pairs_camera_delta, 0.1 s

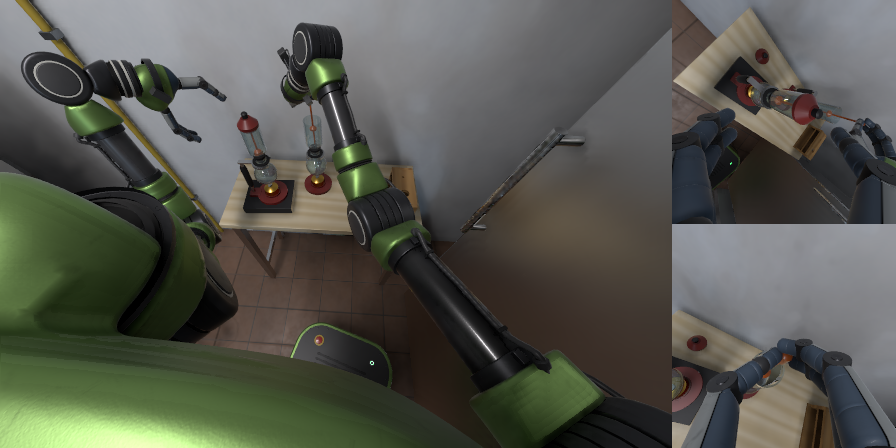R -83 -374 652, 5 -35 94, 83 -50 -23, 0, tips 0 -10 145, 12 2 144, -12 11 146. L -327 -271 565, 37 8 92, 67 -71 -21, 105, tips 0 61 145, 12 -61 147, -12 -60 147. Camera 751, 0 -52 -85

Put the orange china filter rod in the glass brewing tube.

R: position x=+1 y=+5 z=+8 rotation rx=+0.4 ry=-1.2 rz=+0.7 thumb thumb_x=+0 thumb_y=+6 thumb_z=-3 index index_x=+0 index_y=+0 index_z=+0 middle middle_x=+0 middle_y=-9 middle_z=-4 | L: position x=+0 y=+0 z=+0 grip=-23 thumb thumb_x=+0 thumb_y=-11 thumb_z=+0 index index_x=+0 index_y=+12 index_z=+0 middle middle_x=+0 middle_y=+12 middle_z=+0
